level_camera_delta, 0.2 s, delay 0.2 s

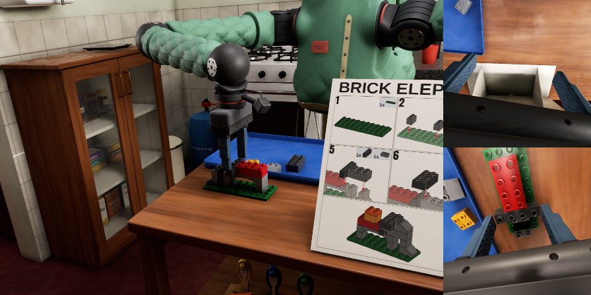R 7 323 818, 0 100 0, -49 0 -87, 65. L 485 81 760, 0 100 0, 80 0 -60, 110. Camera 400, -2 34 94, 100 7 0

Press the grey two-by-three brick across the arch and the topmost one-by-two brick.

R540477509500487500479 L500500500500500500500
